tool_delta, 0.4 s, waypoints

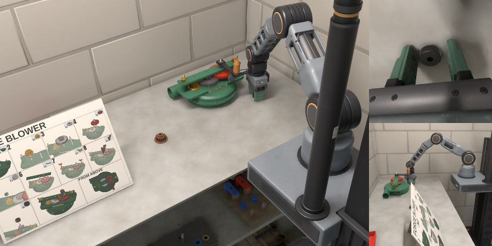R 221 999 1430, 1 100 0, -25 0 97, 46. Base. Camera 1015, -4 62 78, 100 7 0

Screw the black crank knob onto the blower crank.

R500500500500500500460 B500500500
